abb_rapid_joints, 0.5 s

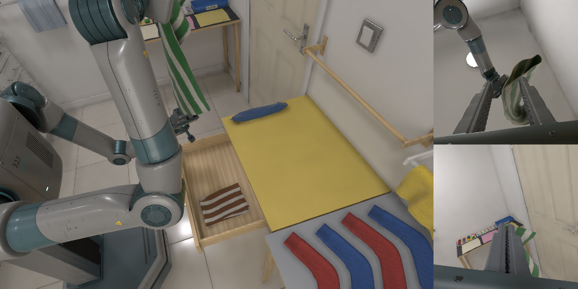R joints 91 12 -20 94 78 -77 33, 626 32 1486, 38 92 -11, 82 -39 -42, 3. L joints 22 1 -9 95 141 -58 92, 601 34 1099, 10 -61 79, 99 17 0, 46. Torso joints 646. Base. Camera 582 -583 1641, 12 63 -77, 95 -29 -9
T_ROB_R: MoveAbsJ [90.9,11.7,-20.1,93.6,78.2,-77.3,33.1], vmax, fine, tool0;
T_ROB_R: g_MoveTo 2.6;
T_ROB_L: MoveAbsJ [22.1,1.1,-8.9,95.1,141.4,-57.7,92.5], vmax, fine, tool0;
T_ROB_L: g_MoveTo 46.3;
Set_torso [646.4];
Set_base [0.0,0.0,0.0];

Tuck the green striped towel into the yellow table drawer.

T_ROB_R: g_MoveTo 0.3;
T_ROB_L: MoveAbsJ [22.6,0.8,-9.3,95.4,140.8,-56.6,92.8], vmax, fine, tool0;
Set_base [0.2,0.0,0.0];
